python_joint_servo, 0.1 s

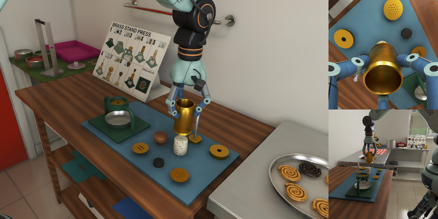R joints 21 26 95 4 52 -123, 475 -184 977, 0 0 -100, -17 98 0, 47, tips 0 -32 147, 27 15 146, -27 16 147. Torso joints 278. Base. Camera -71 -401 1312, 77 40 -50, 48 -88 4
arm.servo_j([0.366, 0.460, 1.656, 0.063, 0.899, -2.148])
arm.gripper.move(0.047)
arm.move_thumb(0.000, -0.032, 0.147)
arm.move_index(0.027, 0.015, 0.146)
arm.move_middle(-0.027, 0.016, 0.147)
torso.move(0.278)
base.move(0.000, 0.000, 0.000)

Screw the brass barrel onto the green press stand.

arm.servo_j([0.268, 0.426, 1.675, 0.047, 0.909, -2.285])
arm.gripper.move(0.032)
arm.move_thumb(0.000, -0.019, 0.143)
arm.move_index(0.012, 0.007, 0.140)
arm.move_middle(-0.012, 0.007, 0.141)
